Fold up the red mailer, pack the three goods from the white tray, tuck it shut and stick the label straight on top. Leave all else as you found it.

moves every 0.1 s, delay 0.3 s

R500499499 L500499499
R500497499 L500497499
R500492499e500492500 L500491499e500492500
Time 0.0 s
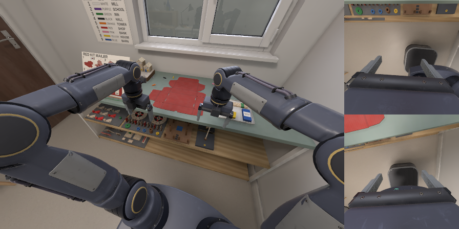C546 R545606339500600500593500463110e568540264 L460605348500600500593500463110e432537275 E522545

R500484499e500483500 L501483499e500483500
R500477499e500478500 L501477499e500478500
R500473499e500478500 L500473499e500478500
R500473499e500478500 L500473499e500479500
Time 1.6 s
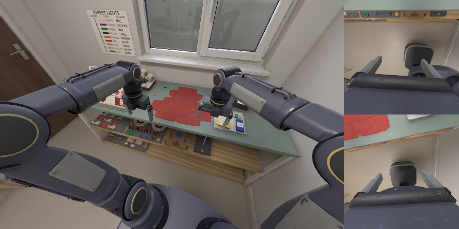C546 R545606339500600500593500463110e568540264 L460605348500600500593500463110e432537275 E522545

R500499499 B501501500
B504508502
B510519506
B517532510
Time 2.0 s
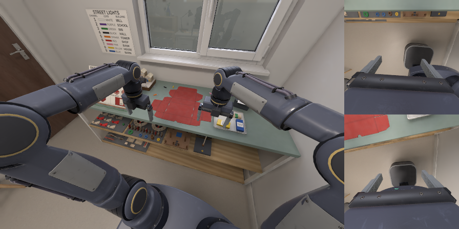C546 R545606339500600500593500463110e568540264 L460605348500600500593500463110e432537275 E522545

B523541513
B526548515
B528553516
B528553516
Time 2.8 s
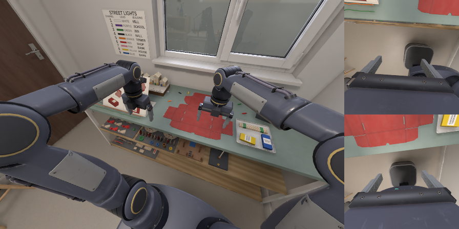C546 R545606339500600500593500463110e570540261 L460605348500600500593500463110e435537273 E522545

hold
hold
hold
hold
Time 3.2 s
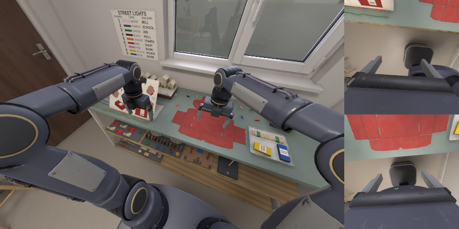C546 R546606338500600500593500463110e569540263 L460605347500600500593500463110e433537274 E522545

hold
R500499499 L500499499 E491498
R501499498 E468492
E439485
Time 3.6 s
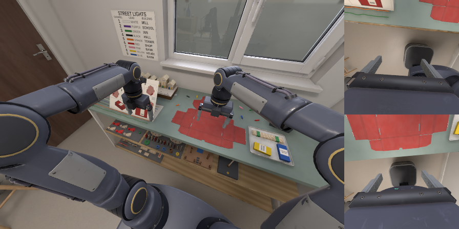C546 R545606339500600500593500463110e568540264 L460605348500600500593500463110e432537275 E522545

E421480
E424481
E447487
hold
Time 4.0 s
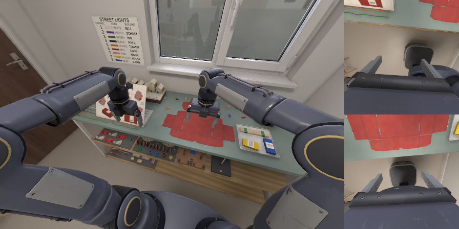C544 R528606344500600500597500477110e562540274 L443605340500600500597500477110e426538264 E513543

hold
hold
hold
hold
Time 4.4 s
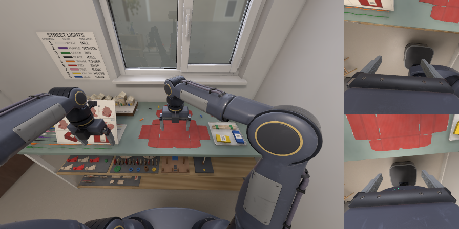C540 R503607347500600500600500499110e551542286 L420606325500600500600500499110e420539247 E501540

hold
R513510515503500500460 L507509519503500500460
R525520532505500500460 L513518538505500500460
R530525540506500500460 L516522547505500500460
R529524538507500500500 L515522546506500500500
R529523536507500500500 L515521545507500500500
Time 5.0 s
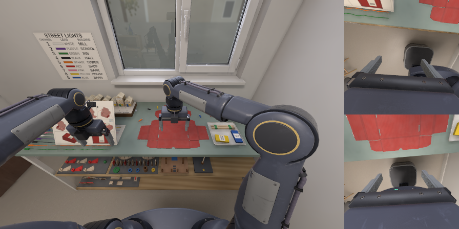C540 R503609350500600502600500500110e551542288 L420608327500600502600500500110e420539249 E500540

R530523537507500500460 L516521545507500500500
R529523538507500500460 L515521546506500500500
R529523537507500500460 L515521546506500500500
R529523537507500500460 L514521545507500500460
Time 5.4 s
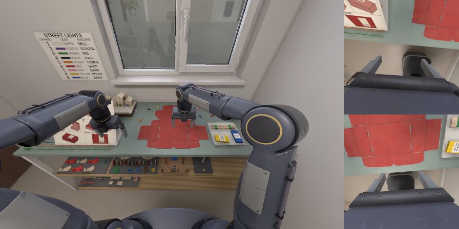C540 R516620366500599511600500500085e553545293 L426618347500600509600500500110e420540266 E500540

R529523537507500500460 L515521545507500500460
R528524537507500500500 L515521546507500500460
R529523538507500500500 L515521547507500500460
R529523538507500500500 L514521546507500500460
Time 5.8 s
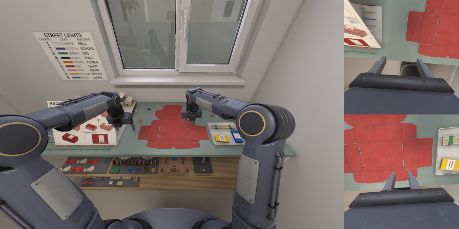C540 R526629381500598519600500500034e555551301 L432626364500599516600500500085e422545282 E500540

R528523537507500500500 L514521545506500500466
R527524536507500500500 L515521546506500500500
R525527535507500500500 L515522547507500501500
R516535528 L514522545507500501500
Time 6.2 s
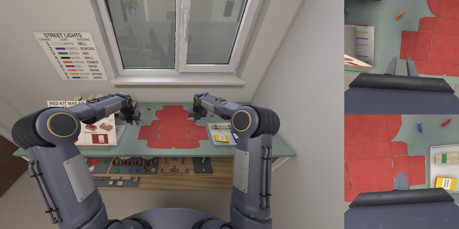C540 R540641400500596529600500500000e558559310 L438637387500597526600499500020e426553299 E500540

R507540520 L513525542506500500500
R501528510 L508534533504500500500
R499509503 L503540522
L500525511
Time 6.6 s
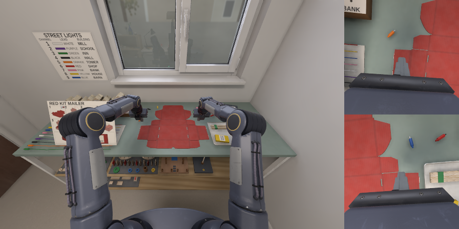C540 R550654414500593537600500500000e561572320 L445647407500594534600500500000e432565313 E500540

L499508503
hold
hold
hold
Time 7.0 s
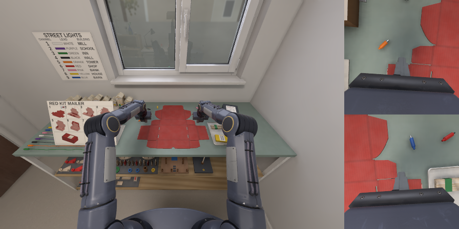C540 R551661417500593537600500500000e560577323 L447661417500593536600500500000e435578323 E500540

hold
R500498498 L500499498
L500498498
hold
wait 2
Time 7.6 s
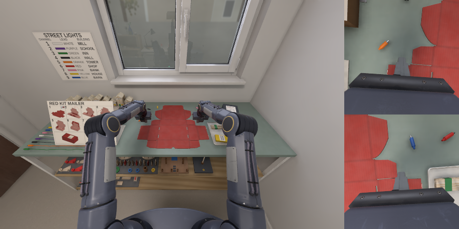C540 R551661417500593537600500500000e560577323 L447661417500593537600500500000e435578323 E500540

Le494504501
Le487507501
L500500499e483510500
Le483512501
Le485512501
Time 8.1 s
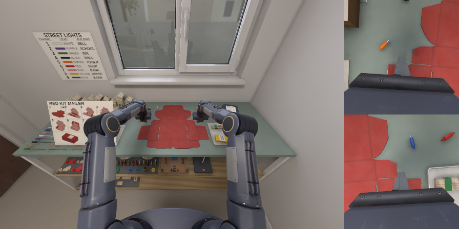C540 R551661417500593537600500500000e560577323 L447661417500593537600500500000e434578323 E500540

L500499499e485513501
Le484515501
Le484517502
Le486517502
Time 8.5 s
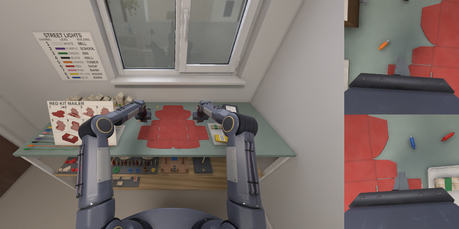C540 R551661417500593537600500500000e560577323 L447661417500593537600500500000e427582323 E500540

L500500499e488516501
Le493511501
hold
hold
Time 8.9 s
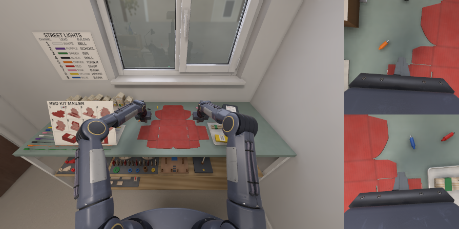C540 R551661417500593537600500500000e560577323 L447661417500593537600500500000e420588323 E500540

hold
Re504504501
Re511506501
Re516508501
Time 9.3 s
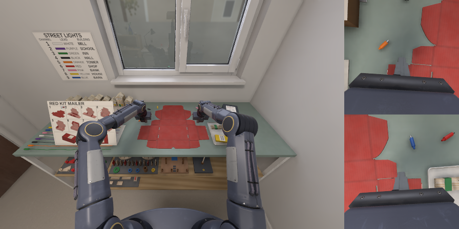C540 R551661417500593537600500500000e560577323 L447661417500593537600500500000e418590324 E500540

R500499499e518510501
Re517511501 L500499499
Re517513502
Re516513501
